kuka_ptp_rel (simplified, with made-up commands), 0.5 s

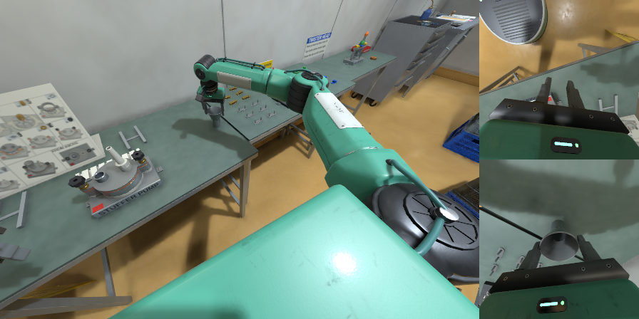R joints 88 30 -88 65 80 -88 72, 770 -250 82, 12 -9 -99, 60 80 0, 73. L joints 93 78 -80 135 -80 99 -143, 389 339 161, 0 0 -100, 36 93 0, 32. Torso joints 580. Base. Camera 123 -36 527, 56 -31 -77, -48 -88 0

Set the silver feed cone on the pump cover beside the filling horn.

R: PTP_REL {A1 1.54, A2 -4.10, A3 1.14, A4 -2.22, A5 0.16, A6 -2.49, A7 1.51}
R: GRIP(63.3)
L: PTP_REL {A1 -0.03, A2 0.13, A3 0.00, A4 0.01, A5 -0.02, A6 -0.05, A7 -0.12}
